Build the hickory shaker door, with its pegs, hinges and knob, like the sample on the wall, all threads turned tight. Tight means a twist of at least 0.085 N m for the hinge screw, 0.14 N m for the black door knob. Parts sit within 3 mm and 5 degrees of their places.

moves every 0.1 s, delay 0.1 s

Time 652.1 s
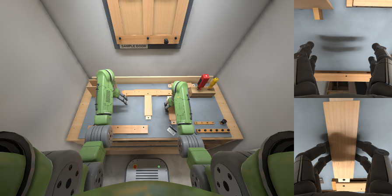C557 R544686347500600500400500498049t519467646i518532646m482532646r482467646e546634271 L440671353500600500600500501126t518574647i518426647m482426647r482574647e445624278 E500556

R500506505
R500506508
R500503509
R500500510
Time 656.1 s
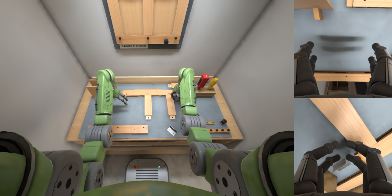C557 R557681368500600499425501566015t518483645i518515644m482515644r482485644e551625292 L440671353500600500600500501126t518574647i518426647m482426647r482574647e445624278 E500556

R511498507500517500500
R510498507500518500500
R510498507500518500500m500501501
R511498507500517500500
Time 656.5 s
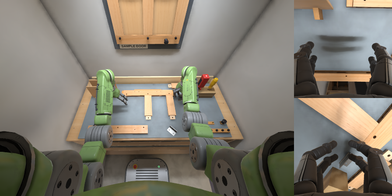C557 R561680372500600499445500583025t518480646i518520646m482521646r482480646e553623295 L440671353500600500600500501126t518574647i518426647m482426647r482574647e445624278 E500556

R510498507501517499500
R510498507501518499500
R511498507500518500500
R511498507500517500500
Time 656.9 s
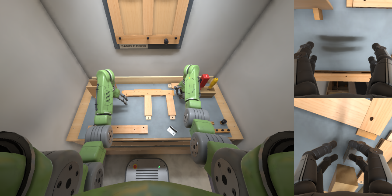C557 R566680375500600500469500595025t518479646i518521646m482521647r482479646e555621299 L440671353500600500600500501126t518574647i518426647m482426647r482574647e445624278 E500556

R509498507501516500500
R508498506501514500500
R507499504500512500500
R505498502500508500500
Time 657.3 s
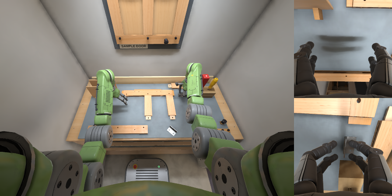C557 R570680379500600500493500600025t518479646i518521646m482521647r482479646e557618302 L440671353500600500600500501126t518574647i518426647m482426647r482574647e445624277 E500556

R502498500500504500500
hold
R500499499
R500499499501500500500
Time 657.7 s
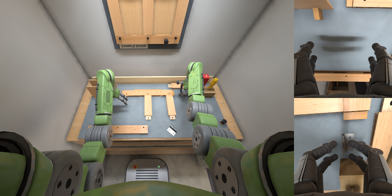C557 R572679380500600499501501600025t518479646i518521646m482521647r482479646e558616304 L440671353500600500600500501126t518574647i518426647m482426647r482574647e445624277 E500556

hold
hold
R499507499
R498515499
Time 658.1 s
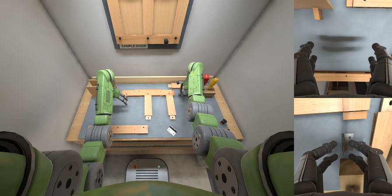C557 R572679380500600500501500600025t518479646i518521646m482521647r482479646e558617303 L440671353500600500600500501126t518574647i518426647m482426647r482574647e445624278 E500556

R498518499
R499515500
R500509499
hold
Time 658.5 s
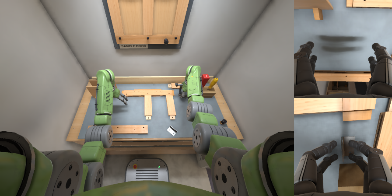C557 R571686380500600500501500600025t518479646i518521646m482521647r482479646e558617304 L440671353500600500600500501126t518574647i518426647m482426647r482574647e445624278 E500556

hold
Rt500502500i500498500m500497499r500502500
R499499498t500504500i500496500m500494499r500504500
Rm500495500r500504500
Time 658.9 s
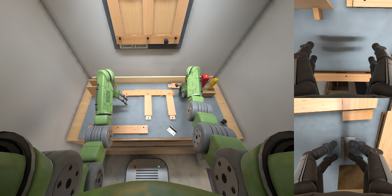C557 R571687380500600500501500600025t518480646i518520646m482521647r482479646e558617304 L440671353500600500600500501126t518574647i518426647m482426647r482574647e445624278 E500556

Rt500504500i500496500m500496500r500504500
Rt500504500i500496500m500496500r500504500
Rt500504500i500496500m500495500r500504500
Rt500504500i500496500r500504500
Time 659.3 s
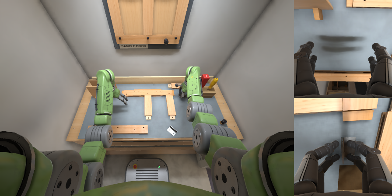C557 R571687380500600500501500600015t518485646i518516646m482515646r482484646e558617304 L440671353500600500600500501126t518574647i518426647m482426647r482574647e445624277 E500556

Rt500504500i500496500m500496500r500504500
Rt500504500i500496500m500495500r500504500
Rt500504500i500496500r500504500
Rt500504500i500496500m500495500r500504500
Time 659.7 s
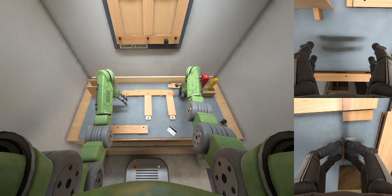C557 R571687380500600500501500600006t518489646i518512646m482511646r482488646e558617304 L440671353500600500600500501126t518574647i518426647m482426647r482574647e445624278 E500556

Rt500504500i500496500m500495500r500505500
Rt500499500i500499500m500499500r500501500
Rt500511494i500483491m500483491r500517491
Rt500523486i500467478m500467477r500532478
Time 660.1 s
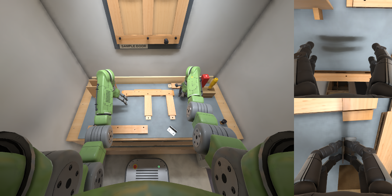C557 R571687380500600500501500600000t518493647i518509647m482507647r482491647e558617304 L440671353500600500600500501126t518574647i518426647m482426647r482574647e445624278 E500556

Rt500530479i500459468m500458466r500542467
Rt500529480i500460469m500460468r500540469
Rt500528481
Rm500460468r500539470
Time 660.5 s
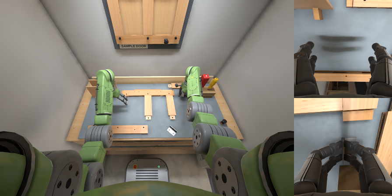C557 R571687380500600500501500600000t518495645i518506645m482505646r482494645e558617304 L440671353500600500600500501126t518574647i518426647m482426647r482574647e445624277 E500556

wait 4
R500498498
hold
hold
hold
R500490499
R500481499
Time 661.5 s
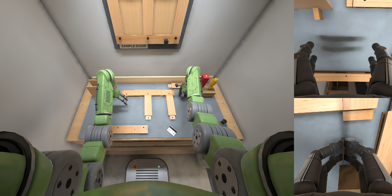C557 R571687380500600500501500600000t518495645i518507645m482505645r482494645e558617304 L440671353500600500600500501126t518574647i518426647m482426647r482574647e445624277 E500556

R500478499500500499500
R499479498
R499486499
R500495498
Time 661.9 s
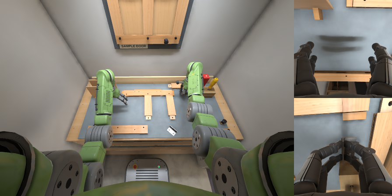C557 R571679380500600500501500600000t518495645i518506645m482505645r482494645e558617303 L440671353500600500600500501126t518574647i518426647m482426647r482574647e445624277 E500556

hold
hold
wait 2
B500503500
B499513500
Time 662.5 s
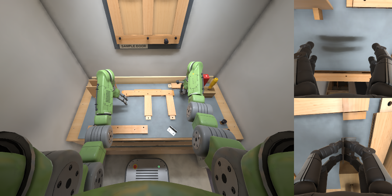C557 R571678380500600500501500600000t518495645i518507645m482505645r482494645e558616303 L440671353500600500600500501126t518574647i518426647m482426647r482574647e445624277 E500556

B499526501
B499539501
B500549501
B500555502
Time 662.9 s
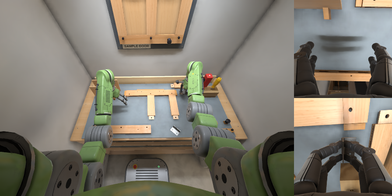C557 R569678380500600500501500600000t518495645i518507645m482505645r482494645e554616303 L438670353499600500600501501126t518574647i518426647m482426647r482574647e442624277 E500556

B499556502
B499552501
B500546501
B500537501
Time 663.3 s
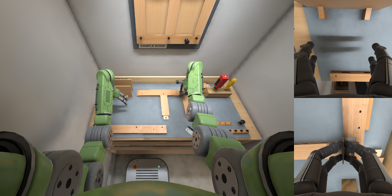C557 R572678380501600500501500600000t518495645i518506645m482505645r482494645e560616303 L441671353501600500600499501126t518574647i518426647m482426647r482574647e448624277 E500556

B499525501
B500511500
hold
hold
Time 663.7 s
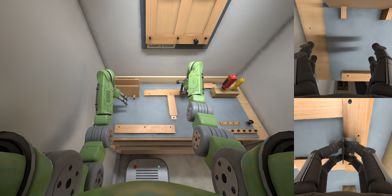C557 R573678380501600500501500600000t518495645i518506645m482505645r482494645e560616304 L442671353501600500600499501126t518574647i518426647m482426647r482574647e448624278 E500556

hold
hold
hold
hold
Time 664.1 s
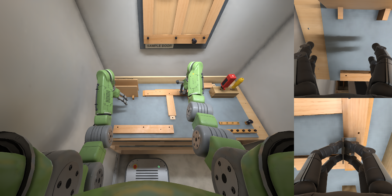C557 R571678380500600500501500600000t518495645i518507645m482505645r482494645e556616303 L440671353500600500600500501126t518574647i518426647m482426647r482574647e444624277 E500556

hold
hold
hold
R499498499500497500500 L501490499
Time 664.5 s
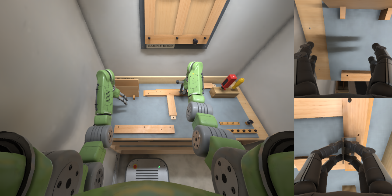C557 R572678380501600500501500600000t518495645i518506645m482505645r482494645e558616304 L441671353500600500600500501126t518574647i518426647m482426647r482574647e446624278 E500556

R496496500500493500500 L501481499
R493495500500489500500e499498503 L500472499e500482505
R491493501500486500500e497497504 L500465499e500473506
R490492501500483500500e498498504 L501461499e500468505
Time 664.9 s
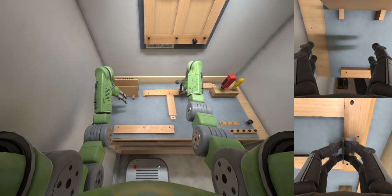C557 R570677380500600500492500600000t518495645i518506645m482505645r482494645e557616304 L440664353500600500600500501126t518574647i518426647m482426647r482574647e445620278 E500556

R490492502500482500500e498500503 L502462499e501467504
R489493502500482500500e498500505 L502469499e500471504
R489492502500482500500e497498505 L501477499e500478504
R490492502500482500500 L500487500e500487503
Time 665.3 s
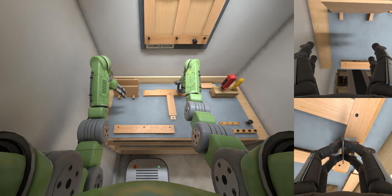C557 R565675382500600500466500594000t518495645i518506645m482505645r482494645e555617305 L441648353500600500600500501126t518574647i518426647m482426647r482574647e446607279 E500556

R489492502500481500500
R489492502500481500500
R489493501500482500500 L499500498
R489492502501482501500
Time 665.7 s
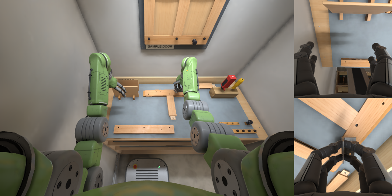C557 R561673383500600500444500583000t518495645i518506645m482505645r482494645e553616306 L441646354500600500600500501126t518574647i518426647m482426647r482574647e446604279 E500556

R490493501500482501500
R490493501500482500500
R490492502500482500500
R489492502500482500500
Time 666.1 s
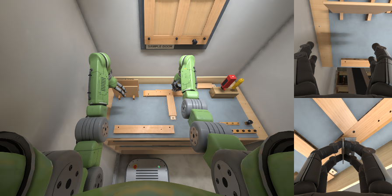C557 R557670384500600500423500564000t518495645i518506645m482505645r482494645e551614307 L441646354500600500600500501126t518574647i518426647m482426647r482574647e446604279 E500556

R489492502500482500500
R490492501500481500500
R490492501500481500500
R489492502500482500500
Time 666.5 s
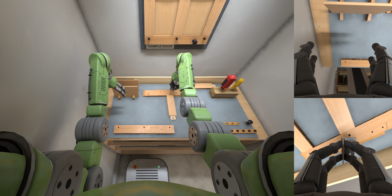C557 R552667386500600500407500537000t518495645i518506645m482505645r482494645e549612309 L441646353500600500600500501126t518574647i518426647m482426647r482574647e446604279 E500556

R489492502501482500500
R490492501500482500500
R490493501500482500500
R490492502500482500500
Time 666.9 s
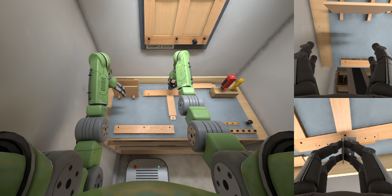C557 R547664387500600500400500510000t518495645i518506645m482505645r482494645e547610310 L441646353500600500600500501126t518574647i518426647m482426647r482574647e446604279 E500556

R490493502500481500500
R490492502500481501500
R490492501500482501500
R489492501500482500500t500527482m500459467r500539471
